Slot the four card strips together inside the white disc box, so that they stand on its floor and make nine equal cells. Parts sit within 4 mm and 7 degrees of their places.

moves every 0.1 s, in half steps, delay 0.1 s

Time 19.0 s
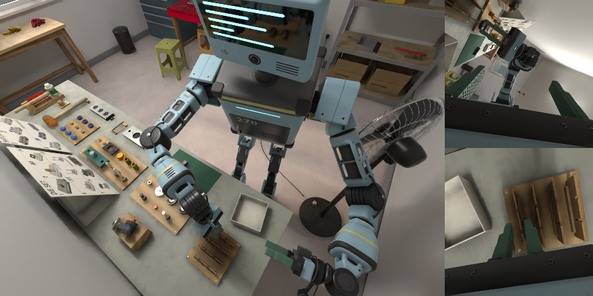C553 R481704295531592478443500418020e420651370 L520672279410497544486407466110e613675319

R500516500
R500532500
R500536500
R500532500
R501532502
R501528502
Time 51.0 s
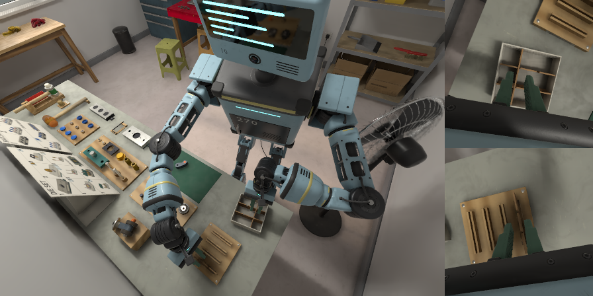C553 R465708272539588473442500418020e432652362 L517703318485593467408500539020e597658307

R500530500
R498528501
R500524500
R500514500
hold
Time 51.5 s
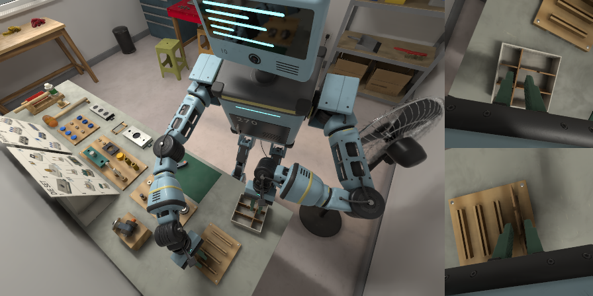C553 R465715271539588473442500418020e434655362 L517703318485593467408500539020e597658307

R500500500
R500500500500500500480
hold
hold
hold
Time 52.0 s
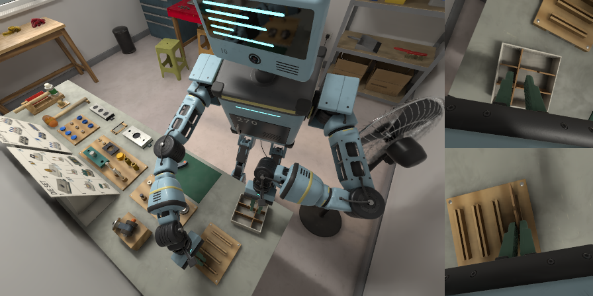C553 R465715271539588473442500418002e434655362 L517703318485593467408500539020e597658307

hold
hold
R500478500 L498498494506500505500
R500454500497500500500 L499494488513500510500
R504430502492496499500 L500488483518500517500
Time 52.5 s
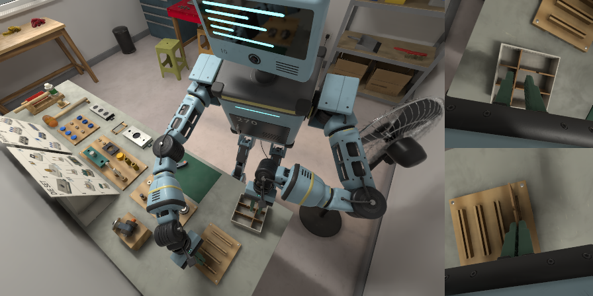C553 R465708272539588471443499418002e432653363 L517702316480594473408492539020e600658307

R506422508488492497500 L500486477521500521500
R508438511481488495500 L498484474525502523500
R511464514474484492500 L498482474527502525500
R512478516470482493500 L498482474527502525500
R512478516468482491500 L499480476524502525500
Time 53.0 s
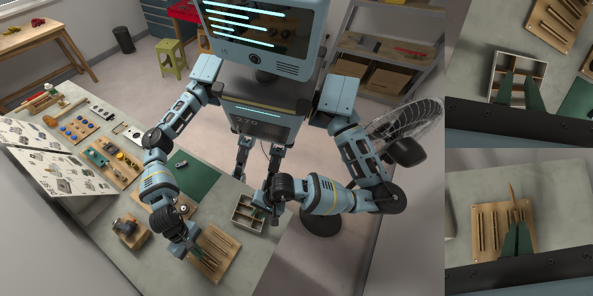C553 R467696275547579460452484414002e420652371 L516698310461592494413465536020e615657311

R513478518468480491500 L499480476524502525500
R513478518470482493500 L499480473527502525500
R513478518470482493500 L498480474527500525500
R513478518470482493500 L496480475524500525500
R513478518470482493500 L493480478525502523500
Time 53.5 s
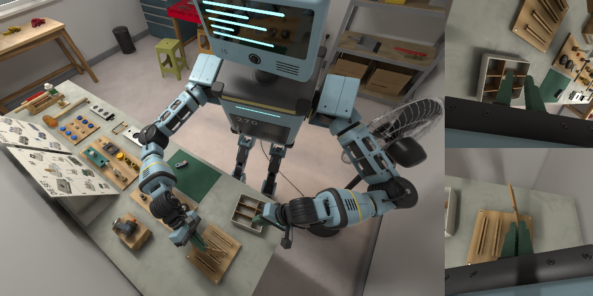C553 R470689280560561448466461415002e412659381 L516692303440579514425439525020e623658315

R513478518470482493500 L489478478527502525500e504508505
R515478519470480493500 L485476481527502525500
R513476520470480493500 L484476482524502525500
R513476520470482493500 L481476485524500525500
R513476520470482493500 L478476487525500523500
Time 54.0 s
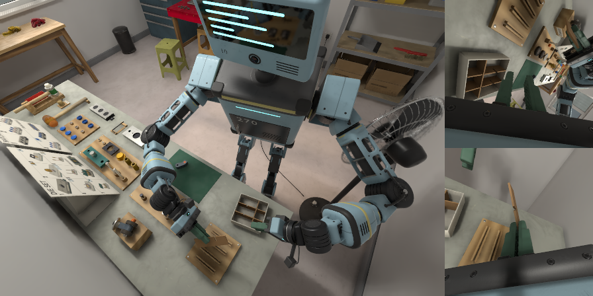C553 R474683285573541445477439424002e411667389 L512686297424557532443419509020e622663316

R513476520470482493500 L473476488527502525500
R513478520470482493500 L470474490527502525500
R513478520470482493500 L468474491525502523500
R514474522470482493500 L466474491524502525500
R513474523470482493500 L462474493524500525500e458526501
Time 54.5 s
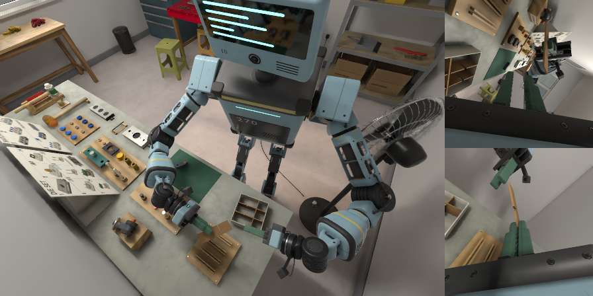C553 R477675292585518450484419444002e414676394 L503678294414525545466407486020e613671316

R513476523470482493500 L459474496525500523500e457524503
R511478522470482493500 L459474496525502523500
R511480522472482493500 L462476496524502522500
R509484518478486494500 L470480497519500518500e456530511
R507488512484490495500 L479486499512500513500e467526513
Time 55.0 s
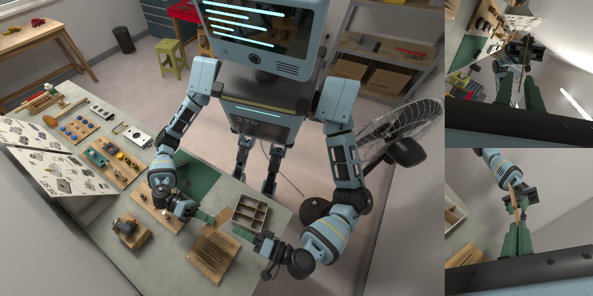C553 R480670297592502460485408463002e419683395 L494672293413499549483407468020e600678318

R503494508492494499500 L489494498508500507500e480514507
hold
hold
hold
L488500507
L475498514497498500500
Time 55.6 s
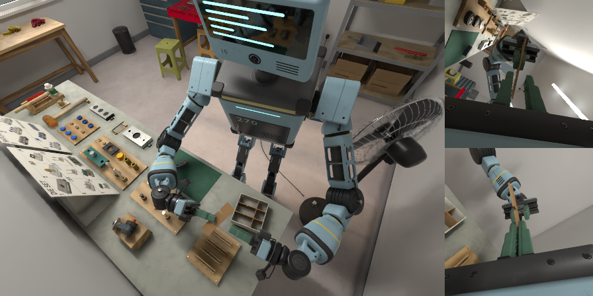C553 R480669298593500462486407466002e420683394 L491671293413495548486408465020e597680319

L470498517
L472498516
L474500515
L475498514
L477498513
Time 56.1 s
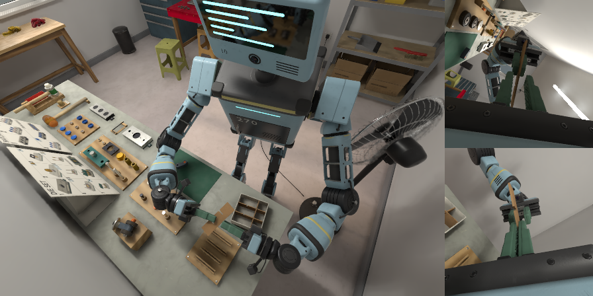C553 R480669298593500462486407466002e420683394 L484670297412496548486407466020e592681319

L481500512
L489500506
hold
hold
L500500500500500500480
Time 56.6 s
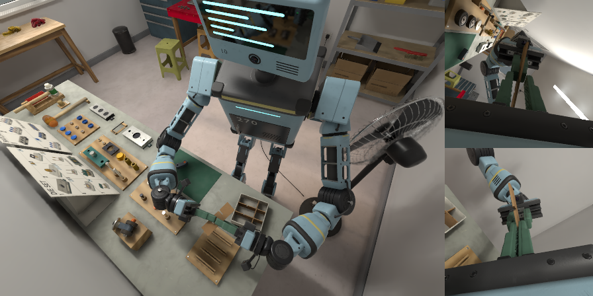C553 R480669298593500462486407466002e420683394 L481670299412496548486407466020e591682319

hold
hold
hold
hold
hold
R500500500500500500518
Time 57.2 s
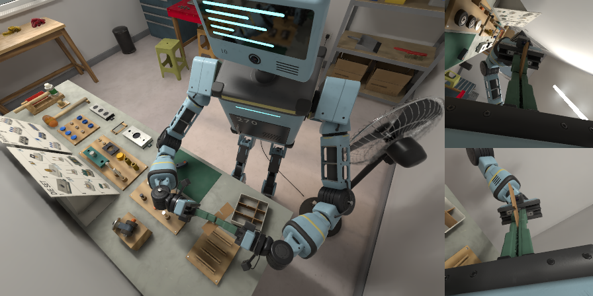C553 R480669298593500462486407466002e420683394 L481670299412496548486407466002e591682319

hold
hold
hold
R490500503 L510502497
R471502512 L526504491498500497500e522492493
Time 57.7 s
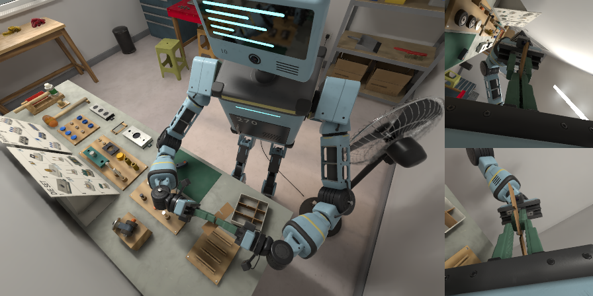C553 R478669299593500462486407466020e419683395 L483670299412496548486407466002e591682319

R445502524500500503500 L528510494490500490500
R423502534499500506500 L520516507482500483500
R415504534500500513500 L513522518476498478500
R426512528499498526500 L513522520475498477500
R443512521497498535500e460456517 L515522519475500477500
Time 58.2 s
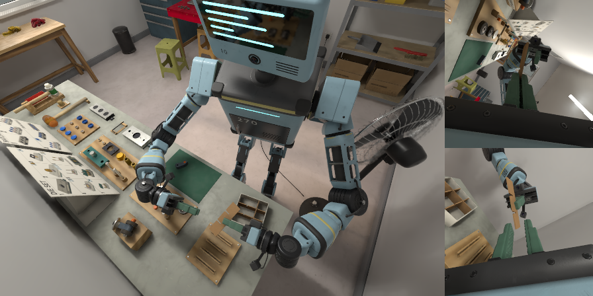C553 R458671306592513462500406467020e410679403 L488676302413521545469406484002e601677316

R455514517497498535500e464458512 L515524519475498474500
R460514513497498535500 L515522519475498474500
R461514515498496537500 L515522519473500475500e522460483
R460510513496496538500 L515520519475500477500e517458482
R460514513495498536500 L515522516476498475500
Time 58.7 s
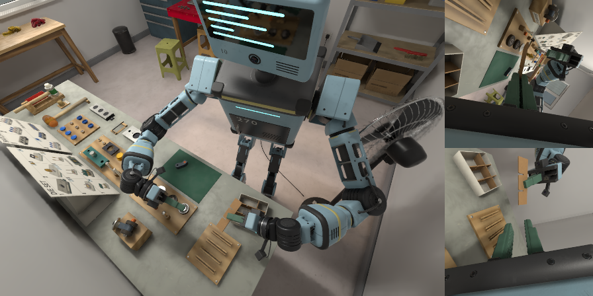C553 R447675310583542463533410472020e402668406 L492682307421551535447415505002e607666312

R460514513497498535500 L516522518475498474500
R460510513498498537500 L516518518473498475500
R457512513498498537500 L516520518475500477500
R457512513497498535500 L515520516476500475500
R457510513497498535500 L515520516475498474500
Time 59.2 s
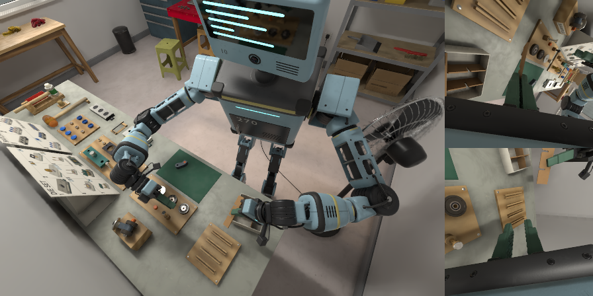C553 R437678313567564462560424475020e398661409 L495687311434573521430431521002e608659309

R457510513498498537500 L518518517473498475500
R457510513497498535500 L518518517473498475500
R457508513497498535500 L516518515476498475500
R463508511497498530500 L516518515476500475500
R470506507498498524500 L516516515473500475500
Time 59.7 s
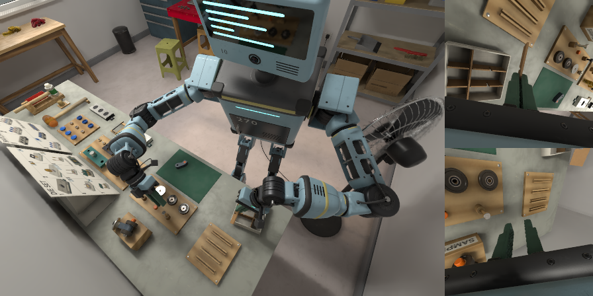C553 R424681316542582461583448479020e395655412 L501693316456590498415459535002e602653306

R484504505499498516500 L518516517473498475500
R494500502499500506500 L518516517475498474500
L518514517476498475500
L516514515475498477500
L515520514476498478500
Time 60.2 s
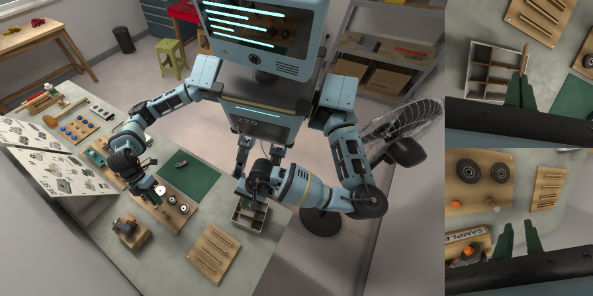C553 R423681317538584460585452479020e394654413 L505697321478594474409489539002e590650304

L514530512481500482500
L510536507488500487500e474504502
L505538504
L500528500
L500512500500500500500
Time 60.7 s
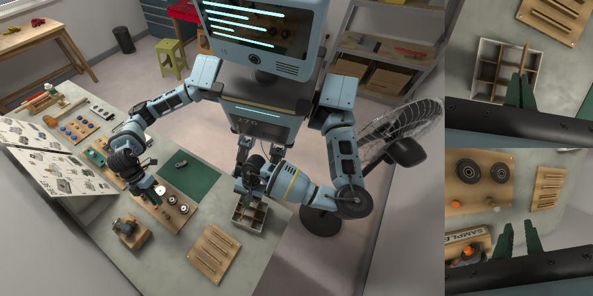C553 R423681317538584460585451479020e394654413 L507705322485593467408499539002e584652304

hold
L500500503
hold
L500506500506500498500
L500514500514500495500
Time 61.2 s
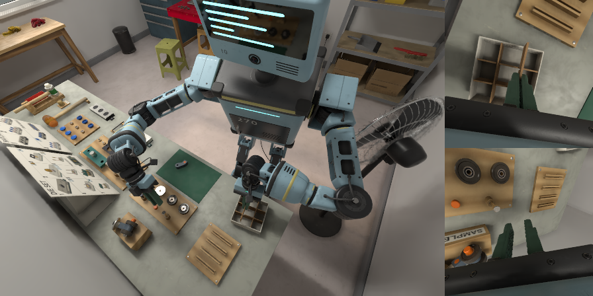C553 R423681317538583460585451479020e394654413 L507706322486594468408499539002e584652305

L499516498514498495500
L499514498508500497500
L499512498
L500508497
L500506497498500501500
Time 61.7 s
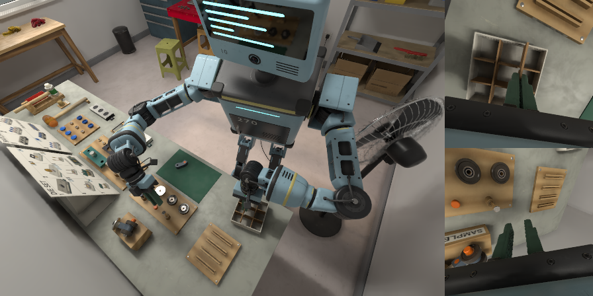C553 R423681317538583460585451479020e394654413 L507710322488596474408499539002e584654305

L500506500494500502500
L501508502492500503500
L500508503491500504500
L501506502
hold
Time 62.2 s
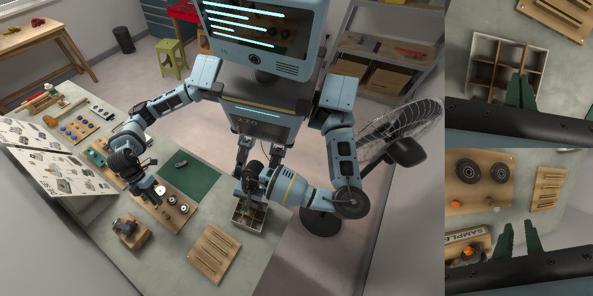C553 R423681317538583460585451479020e394654413 L507711322486594469408499539002e585655305

L500502500
L500502500498500501500
L500500500
hold
L500502500
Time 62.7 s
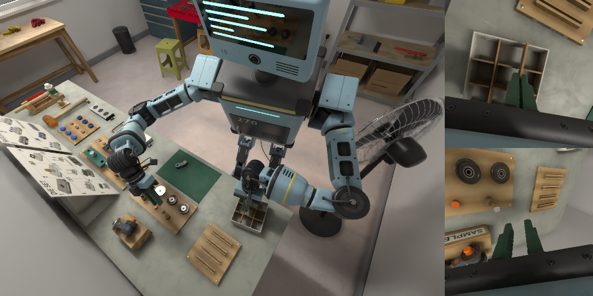C553 R423681317538583460585451479020e394654413 L507712322485594468408499539002e585655305

L500508500497500500500
L500514500
L500516500
L502518499
L500518500
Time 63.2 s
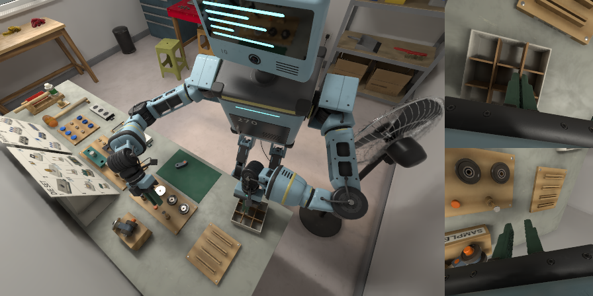C553 R423681317538584460585451479020e394654413 L507716322486593467408500539002e585657306

L500516500
L500512500
L500508500
L500506500
hold
